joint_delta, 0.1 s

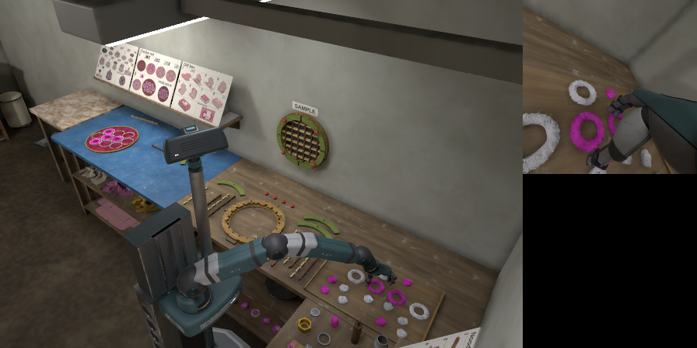R joints -49 60 53 30 0, 549 591 60, 0 0 -100, 65 76 0, 81, tips 15 -1 124, 24 95 125, 7 95 126. Torso joints 514. Base. Camera 858 -508 1393, -53 61 -59, 75 66 -1

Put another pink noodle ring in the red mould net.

R494511494495501499t499499500i500500500 B500500500
